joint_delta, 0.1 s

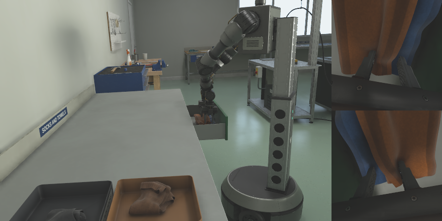R joints 54 3 -121 47 -40 -8 18, 480 -123 660, 5 3 -100, 84 53 6, 45. L joints 50 -6 -121 54 -47 -22 96, 388 24 660, 5 2 -100, -85 -53 -5, 44. Torso joints 867. Base. Camera -370 1859 1321, 50 -82 -27, -86 -51 -5

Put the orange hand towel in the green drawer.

R498497499491498506497499 L498499500495501504498501 B500500500
